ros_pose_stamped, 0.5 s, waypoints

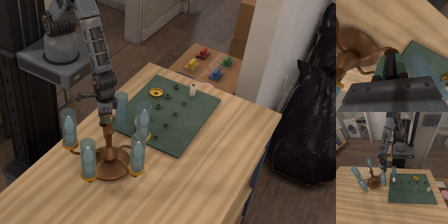R 423 -180 111, 0 0 -100, -62 78 0, 20. Base. Camera 1190 -1240 1259, -33 69 -64, 87 49 9
pose: {position: {x: 0.4225, y: -0.1805, z: 0.1115}, orientation: {x: 0.328, y: -0.945, z: 0.000, w: 0.002}}
gripper: {position: 0.0199}
base: {forward: 0.0000, left: 0.0000, turn_left: 0.000}

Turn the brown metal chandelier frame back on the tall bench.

pose: {position: {x: 0.4627, y: -0.1882, z: 0.1130}, orientation: {x: 0.273, y: -0.962, z: 0.002, w: -0.006}}
gripper: {position: 0.0106}
